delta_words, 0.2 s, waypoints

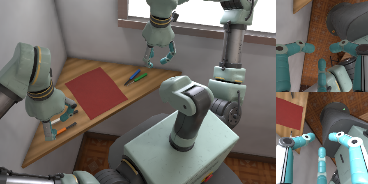R 82 615 611, 0 100 0, 41 0 -91, 35, tips 0 -26 146, 22 13 147, -22 13 147. L -199 635 371, 0 100 0, 79 0 61, 35, tips 0 26 133, 22 -13 133, -22 -13 133. Base. Camera 1858, 3 79 61, 100 -4 0

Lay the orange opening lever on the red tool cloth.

R right 1 tipaway 0 open 1t500499500i500500500m500500500 L right 0 open 1t500500500i500499500m500500500 B492444494
